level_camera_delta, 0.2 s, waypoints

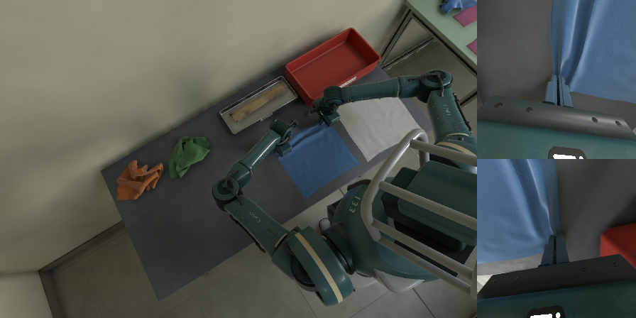R 254 1120 509, -1 100 0, -51 0 86, 2. L 67 1120 390, 1 100 0, 50 0 -86, 2. Base. Camera 1133, -8 95 30, 100 9 0

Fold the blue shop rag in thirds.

R501502500500500500499 L500502499500500500499 B500500500
